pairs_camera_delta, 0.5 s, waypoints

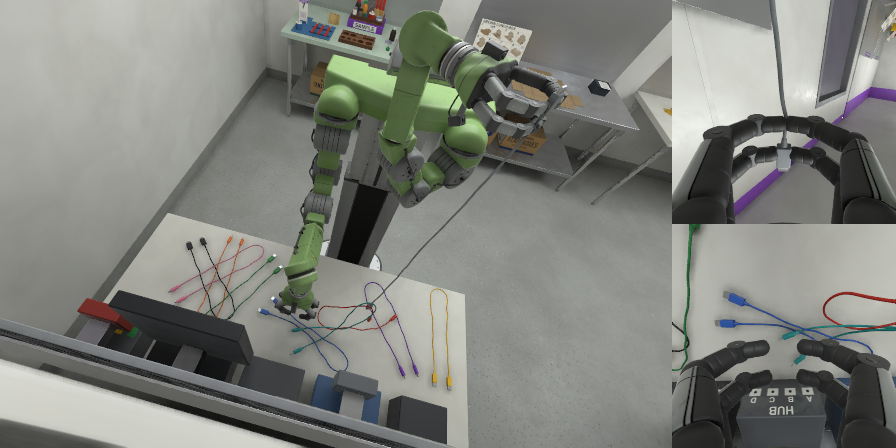R -129 284 1006, -15 61 78, 96 26 -3, 26, tips 18 -21 131, 18 21 131, -18 21 131, -18 -21 131. L 291 -142 425, 55 71 -44, 83 -38 41, 0, tips 19 7 130, 18 -5 130, -18 -13 130, -18 14 130. Base. Camera 1124, 14 -57 -81

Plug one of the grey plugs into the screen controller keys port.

R: position x=+0 y=+0 z=+0 grip=-1 thumb thumb_x=+0 thumb_y=+0 thumb_z=+0 index index_x=+0 index_y=+0 index_z=+0 middle middle_x=+0 middle_y=+0 middle_z=+0 ring ring_x=+0 ring_y=+0 ring_z=+0 | L: position x=+0 y=+0 z=+0 thumb thumb_x=+0 thumb_y=-21 thumb_z=-19 index index_x=+0 index_y=+32 index_z=-31 middle middle_x=+0 middle_y=+32 middle_z=-29 ring ring_x=+0 ring_y=-33 ring_z=-28 | base forward=+0 left=+0 turn_left=+0.0
